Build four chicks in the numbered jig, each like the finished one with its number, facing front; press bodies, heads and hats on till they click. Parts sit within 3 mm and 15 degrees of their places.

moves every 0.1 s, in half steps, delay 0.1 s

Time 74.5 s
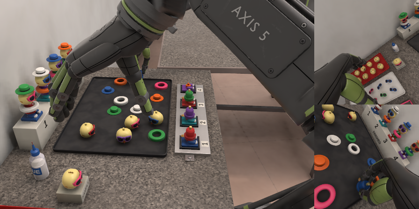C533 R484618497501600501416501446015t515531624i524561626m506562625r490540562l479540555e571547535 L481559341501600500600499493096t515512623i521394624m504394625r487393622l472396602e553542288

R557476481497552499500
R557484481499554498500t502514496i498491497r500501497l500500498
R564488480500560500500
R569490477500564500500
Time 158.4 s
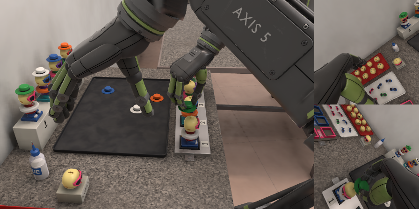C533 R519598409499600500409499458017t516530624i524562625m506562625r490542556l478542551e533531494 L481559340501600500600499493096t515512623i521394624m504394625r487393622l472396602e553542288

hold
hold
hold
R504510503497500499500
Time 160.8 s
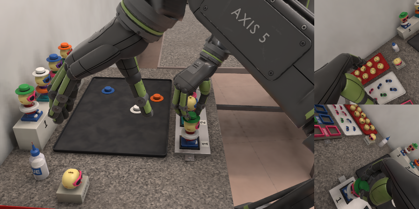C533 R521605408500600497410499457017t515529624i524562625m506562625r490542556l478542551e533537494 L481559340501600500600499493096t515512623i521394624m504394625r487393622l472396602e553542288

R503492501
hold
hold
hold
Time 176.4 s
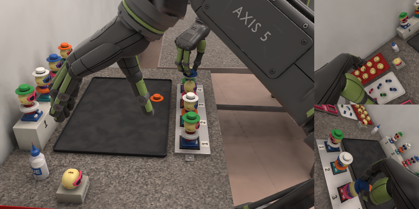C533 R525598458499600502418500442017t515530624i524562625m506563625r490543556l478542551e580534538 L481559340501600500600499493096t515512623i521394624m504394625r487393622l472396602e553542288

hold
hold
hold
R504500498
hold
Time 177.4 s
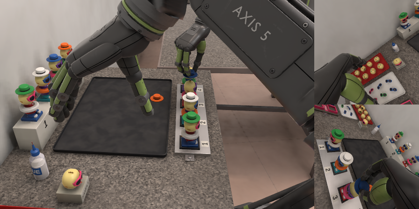C533 R525599458500600501418501442017t515530624i524562625m506563625r490543556l478542551e579534538 L481559340501600500600499493096t515512623i521394624m504394625r487393622l472396602e553542288

R503516501
R503514501
R502514499
R502508499
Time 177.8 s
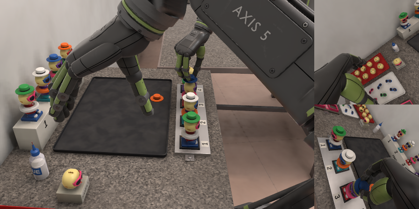C533 R525603458501600500418501442017t515530624i524562625m506563625r490543556l478542551e579536538 L481559340501600500600499493096t515512623i521394624m504394625r487393622l472396602e553542288

hold
hold
hold
R502504499
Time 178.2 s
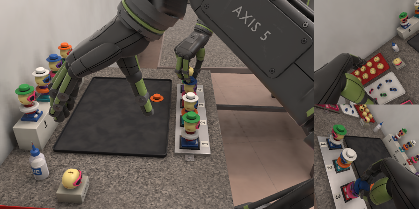C533 R525605458501600500418501442017t515530624i524562625m506563625r490543556l478542551e578537538 L481559340501600500600499493096t515512623i521394624m504394625r487393622l472396602e553542288

R502510499
R503514501
R503518501
hold
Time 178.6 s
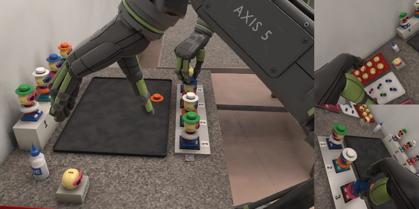C533 R525605458500600500418500442017t514529624i524561625m506562625r490543556l478542551e578537538 L481559340501600500600499493096t515512623i521394624m504394625r487393622l472396602e553542288

hold
R501510502
R504502503
R504496503
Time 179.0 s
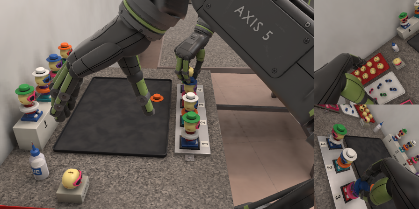C533 R525605458501600500418501442017t514529624i524560625m506562625r490543556l478542551e578537538 L481559340501600500600499493096t515512623i521394624m504394625r487393622l472396602e553542288

R503492501
hold
hold
hold
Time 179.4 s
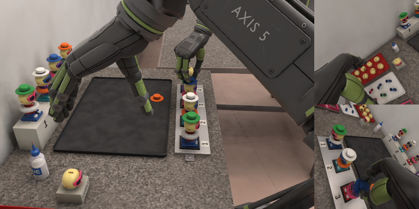C533 R525605458501600500418501442017t514529624i524561625m506562625r490543556l478542551e578537538 L481559340501600500600499493096t515512623i521394624m504394625r487393622l472396602e553542288

hold
hold
R500500500t501511497i499494498m500496498
Rt500504499i500498499m500499499
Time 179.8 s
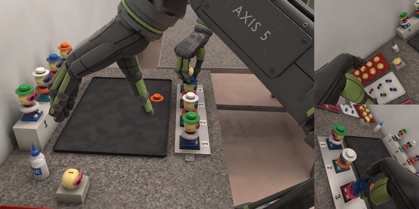C533 R525605458501600500418501442017t514529624i524561625m506562625r490543556l478542551e579537538 L481559340501600500600499493096t515512623i521394624m504394625r487393622l472396602e553542288

R503500501t500499500i500501500m500501500
R503500501t500497500i500503500m500503500
Rt500495500i500505500m500505500
R502496499t501493500i500509500m500508500r500500503l500499504
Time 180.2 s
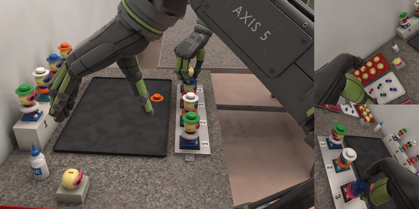C533 R525605458501600500418501442022t514527624i525563625m507565625r490543556l478542551e578537538 L481559340501600500600499493096t515512623i521394624m504394625r487393622l472396602e553542288

R500490500t501496500i499507500m500506500r500499504l500499503
R491476504500504500500t501499500r500498507l501498506
R478466511500510500500r500499504l500500503
R459480520501520502500r500500504l500500503e488484493
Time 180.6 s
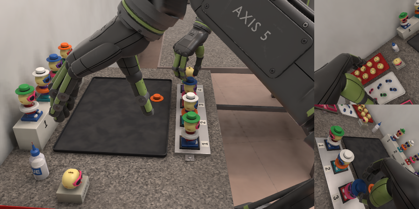C533 R524602458501600500417501444033t515522624i524571625m507571625r490541561l479540556e579536538 L481559340501600500600499493096t515512623i521394624m504394625r487393622l472396602e553542288

R442504528501530502500r500500502l500500502
R433526531500534500500r500500502
R433540531500532500500r500500502
R439554530501530502500r500500502l500500501
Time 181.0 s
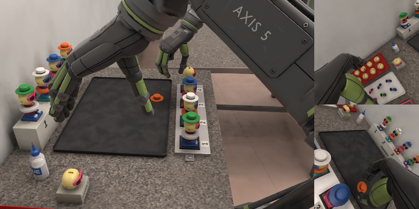C533 R511604464501600500407501463033t515523624i524571625m507571625r490541564l478540558e574535536 L481559340501600500600499493096t515512623i521394624m504394625r487393622l472396602e553542288

R448562525501526502500r500499501
R462560518501520502500r500499501e468526484
R475550512501514502500l501499501e473520486
R487528506500508500500
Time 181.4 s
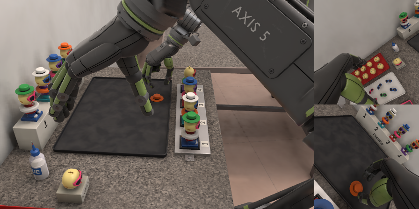C533 R500617469500600500402500480033t515523624i524571625m507571625r490540566l478540559e567540532 L481559340501600500600499493096t515512623i521394624m504394625r487393622l472396602e553542288

R497508504
hold
hold
R502516499
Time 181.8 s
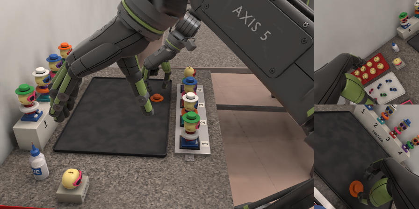C533 R499620470501600500402501482033t515523624i524571625m507571625r490540566l479539560e565542531 L481559340501600500600499493096t515512623i521394624m504394625r487393622l472396602e553542288

R500534500
R500538500
R503528501
R504514500
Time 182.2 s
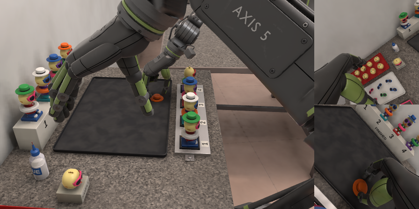C533 R499626470501600500402501482033t515523624i524571625m507571625r490540566l479539560e564545531 L481559340501600500600499493096t515512623i521394624m504394625r487393622l472396602e553542288

hold
hold
Rt500505500i500496500m500496500
R500500500
Ri500496500
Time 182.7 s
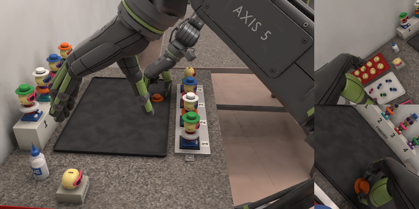C533 R499627470501600500402501482032t515523624i524570625m507571625r490540566l479539560e563546530 L481559340501600500600499493096t515512623i521394624m504394625r487393622l472396602e553542288

Rt500504500i500496500m500496500
Rt500504500i500496500m500496500
Rt500504500i500496500
Rt500499500i500495500m500501500
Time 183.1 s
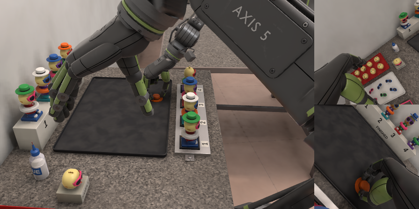C533 R499628470501600500402501482021t515529624i524565625m507566625r490540566l479539560e563546530 L481559340501600500600499493096t515512623i521394624m504394625r487393622l472396602e553542288

Rt500501500i500499500m499500500
Rt500507498i499498499m500497499r500500499l500500499
Rt501514496i499497498m500494498r500500497l500500497
Rt501509498i499497499m500497499l501500497
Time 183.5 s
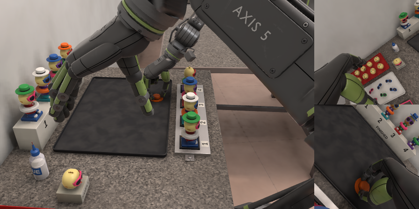C533 R499628470501600500402501482020t515529625i524563626m506565625r490540566l479539560e563546530 L481559340501600500600499493096t515512623i521394624m504394625r487393622l472396602e553542288

Rt501508498i500496499m500496499r500500497
Rt501508498i499495499r500500497l501501497
Rt501509498m500495499
Rr500500497
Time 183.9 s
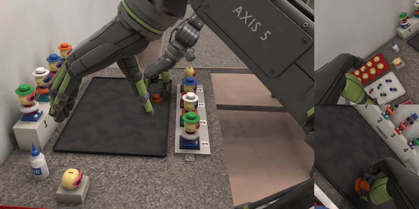C533 R499628470501600500402501482018t515531624i524564625m506565625r490540562l479539556e563546530 L481559340501600500600499493096t515512623i521394624m504394625r487393622l472396602e553542288

Rt500510497i499494498r500500497l500500498
R503494501l500500498
R504476503m500495498r500501497l500500498
R504452503t501511497l500501498
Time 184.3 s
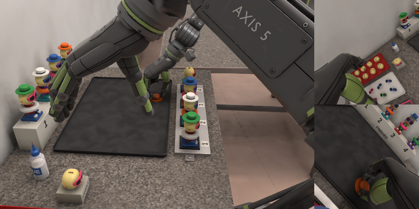C533 R499627470501600500402501482018t515531624i523563625m506564625r491540559l479540553e563546530 L481559340501600500600499493096t515512623i521394624m504394625r487393622l472396602e553542288

R511430504501498502500r499501498e520462513 Le497500499
R517416507501496502500t501512497r499501499e530456516
R529416513500492500500l500501499e544462521
R543424519499488498500t501513496i499494498m499494497r500502499
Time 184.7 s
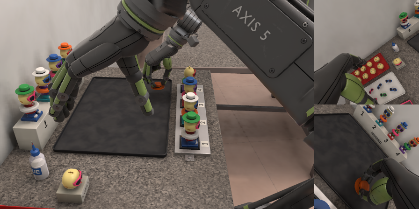C533 R501614471499600501402500481018t515531624i523563625m507564625r490541557l479541551e568539533 L481559340501600500600499493096t515512623i521394624m504394625r487393622l472396602e553542288

R555434526500486500500
R568448529502482499500
R576466532502480499500m500494498
R577482534500480500500
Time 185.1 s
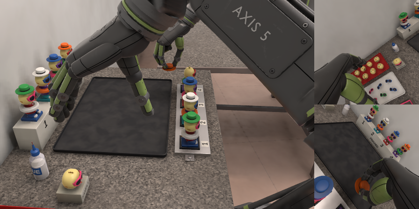C533 R512600476500600501405500470017t515531624i523563625m506564624r490543556l478542551e584536540 L481559340501600500600499493096t515512623i521394624m504394625r487393622l472396602e553542288

R569494531500482500500
R554500525502486499500
R531502514502492499500
hold
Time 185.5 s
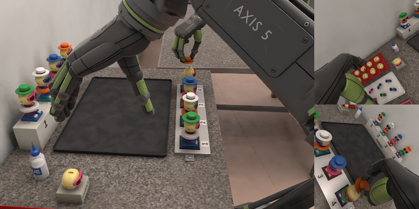C533 R526598482499600502409500458017t515531624i523563625m506564625r490543556l478542551e604542543 L481559341501600500600499493096t515512623i521394624m504394625r487393622l472396602e553542288

hold
hold
hold
hold
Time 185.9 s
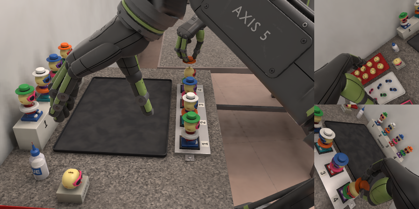C533 R527598483500600502410500457017t515531624i523563625m506564625r490543556l478542551e606542543 L481559340501600500600499493096t515512623i521394624m504394625r487393622l472396602e553542288

R506508499501500502500
R508518498504500503500
R506520499
R504516498
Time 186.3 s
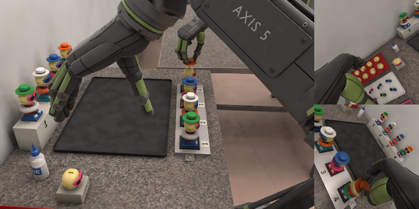C533 R528600483499600503410500457017t515531624i523563625m506564625r490543556l478542551e606542543 L481559340501600500600499493096t515512623i521394624m504394625r487393622l472396602e553542288

R502514499
R502514499
hold
hold
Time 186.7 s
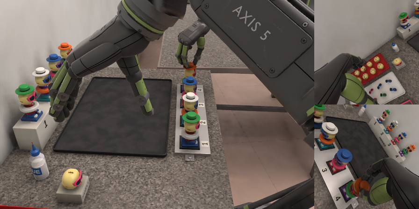C533 R528604483499600503410500457017t515531624i523563625m506564625r490543556l478542551e605543543 L481559340501600500600499493096t515512623i521394624m504394625r487393622l472396602e553542288

hold
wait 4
R502504499
R502510499
R502514499
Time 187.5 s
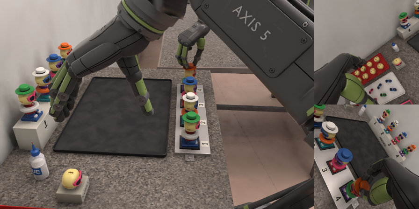C533 R528605483498600503410500457017t515531624i523563625m506564625r490543556l478542551e605543543 L481559340501600500600499493096t515512623i521394624m504394625r487393622l472396602e553542288

R503518501
hold
R503516501
R503508501
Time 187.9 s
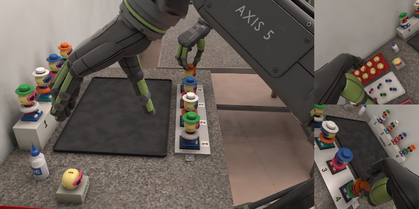C533 R528605483498600503410499457017t515530624i523563624m506563624r490543556l478542551e605542543 L482559340501600500600499493096t515512623i521394624m504394625r487393622l472396602e553542288

R503500501
R503494501
R504492498
R504490498
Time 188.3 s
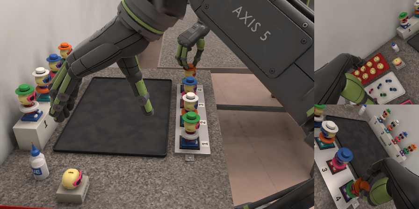C533 R528605483499600503410500457017t515530624i523563625m506564624r490543556l478542551e605543543 L481559340501600500600499493096t515512623i521394624m504394625r487393622l472396602e553542288

hold
hold
hold
R498502501
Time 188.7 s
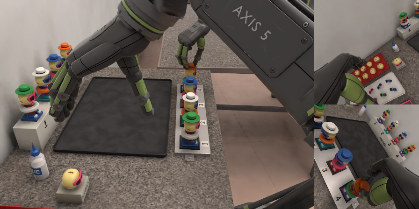C533 R528604483499600503410500457017t515531624i523563625m506564625r490543556l478542551e605543543 L481559340501600500600499493096t515512623i521394624m504394625r487393622l472396602e553542288

R498504501t501510498i500495499m500496499
R500502500t500503500i500498500m500499500
R502500499t500499500i500501500m500501500
Rt500497500i499503500m500503500
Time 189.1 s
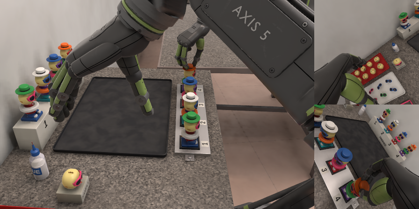C533 R528605483499600503410500457018t515530624i524563625m506564625r490543556l478542551e605542543 L481559340501600500600499493096t515512623i521394624m504394625r487393622l472396602e553542288

Rt500495500i500505500m500505500
R502496499t500494500i500507500m500506500r500500503l500499503
R500490500i500507500r500499504
R500470500i500504500r500498507l501498506
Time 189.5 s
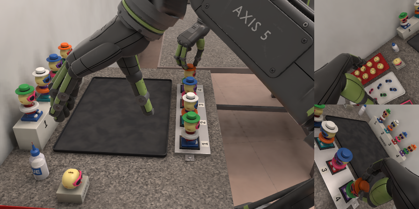C533 R528605483499600503410500457027t515525624i523568625m506569625r490543556l478541551e605542543 L481559340501600500600499493096t515512623i521394624m504394625r487393622l472396602e553542288

R500448500t500495500i500505500m500505500r500499504l500499503
R502428499t500489500i500510500m500511500r500501504
R498416501r500500502l500500502
R486414503
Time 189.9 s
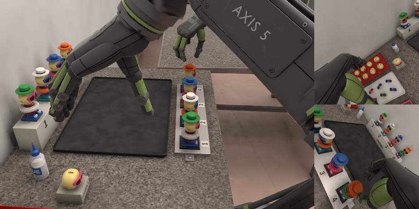C533 R527595483498600503410500457041t515519624i523575625m506575625r490541563l478540556e606542543 L481559340501600500600499493096t515512623i521394624m504394625r487393622l472396602e553542288

R472418502r500499501
R469430500r500499501l500500502
R471446501r500499502
R485468501
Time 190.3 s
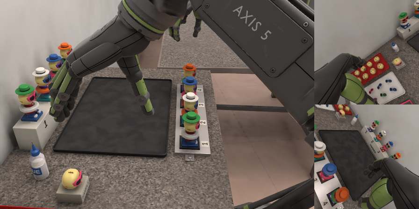C533 R522578483499600503410500457054t515512624i523581625m506582625r490541564l478540558e601538543 L481559340501600500600499493096t515512623i521394624m504394625r487393622l472396602e553542288

hold
R503498501
hold
hold
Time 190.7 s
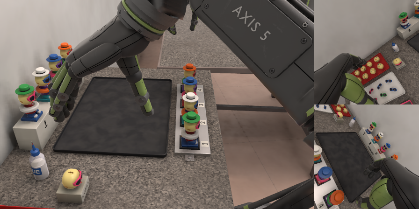C533 R520574483499600503410500457054t515512624i523581625m506582625r490540566l478540559e599537542 L481559340501600500600499493096t515512623i521394624m504394625r487393622l472396602e553542288

hold
R500500500
R500500500
hold
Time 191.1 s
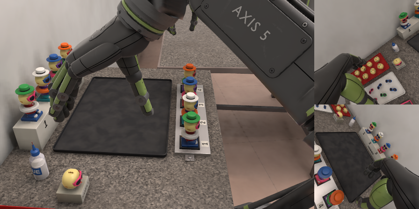C533 R520575483499600503410500457054t515512624i523581625m506582625r490540566l478540559e599537542 L481559340501600500600499493096t515512623i521394624m504394625r487393622l472396602e553542288

hold
hold
hold
hold
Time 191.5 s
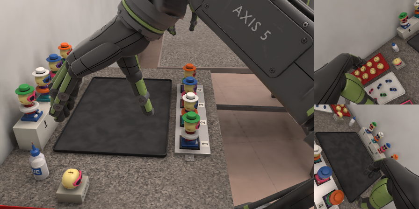C533 R520575483499600503410500457054t515512624i523581625m506582625r490540566l478540559e599537542 L481559340501600500600499493096t515512623i521394624m504394625r487393622l472396602e553542288

hold
hold
hold
hold
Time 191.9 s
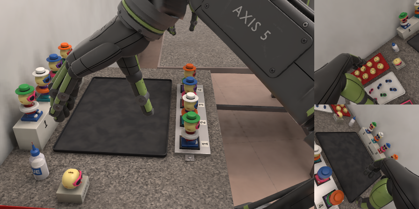C533 R520575483499600503410500457054t515512624i523581625m506582625r490540566l478540559e599537542 L481559340501600500600499493096t515512623i521394624m504394625r487393622l472396602e553542288

done
